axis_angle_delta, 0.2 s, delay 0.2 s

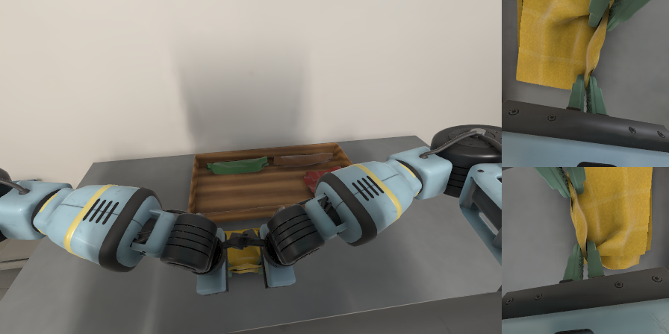R 319 -57 18, 10 19 -98, 99 0 10, 8. L 321 30 15, 8 -18 -98, -100 0 -8, 6. Base. Head -7 45. Camera 166 -9 510, 71 -9 -70, -12 -99 0

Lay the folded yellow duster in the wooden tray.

right position: 0.3 -0.1 0.9; rotation: -0.87 -0.49 -0.02 0.7; gripper: 0.5
left position: 0.3 0.1 0.9; rotation: 0.82 -0.57 0.02 0.6; gripper: 0.3
base: 0.0 0.0 0.0
head: 0.1 0.0
